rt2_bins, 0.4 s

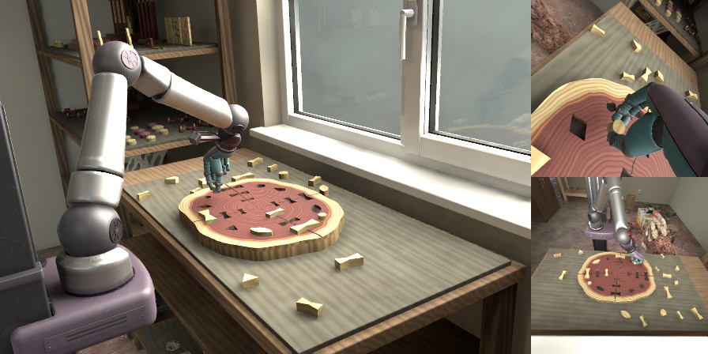R 472 332 93, -2 -2 -100, -1 100 -2, 15, tips 16 34 125, 21 63 125, 5 63 125, -10 40 66, -21 39 59. Base. Camera -94 -979 582, 46 83 -31, 86 -50 -6

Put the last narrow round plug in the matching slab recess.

0 122 153 117 128 128 145 254 128 128 128 128 128 128 128 128 128 128 128 128 128 128 128 128 128 128
